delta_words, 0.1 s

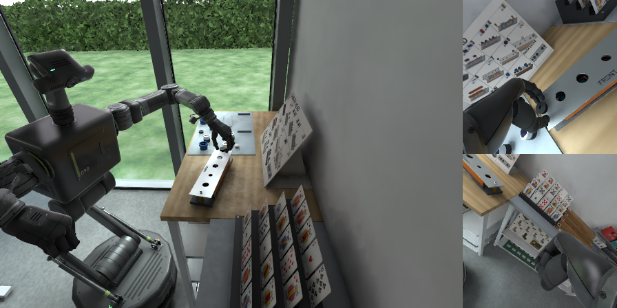R -401 487 351, 0 100 0, 100 0 0, 0, tips 21 44 80, 17 48 125, 6 43 74, -10 40 66, -22 39 59. L -57 583 933, 0 100 0, -93 0 37, 34, tips 15 -22 124, 24 -71 125, 7 -71 125, -10 -41 65, -21 -39 58. Base. Camera 654, -1 55 83, 100 3 0

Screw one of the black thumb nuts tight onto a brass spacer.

R right 0 tipaway 0t500500500i500500500m500500500r500500500l500500500 L right 0 ccw 27t500500500i500499500m500500500r500501501l500500500 B500500500
